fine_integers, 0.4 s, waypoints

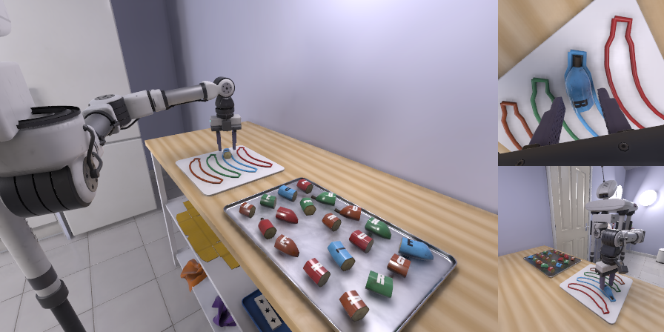R 719 314 50, 0 1 -100, 93 -37 0, 44. Base. Camera 326 -458 379, 49 76 -43, 84 -55 -2
71949,31376,5042,-25977,-17569,-18,4449,0,0,0

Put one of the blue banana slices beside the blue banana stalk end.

71367,26247,8320,-25988,-17561,-27,4449,-16,-23,-2
